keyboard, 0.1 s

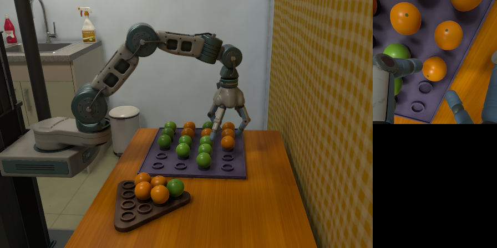R 133 491 1160, 0 100 0, 86 0 -52, 58, tips 0 -39 157, 124 0 138, 0 38 157, -124 0 138. Base. Camera 580, -1 37 93, 100 3 0

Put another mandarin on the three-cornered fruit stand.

> f9
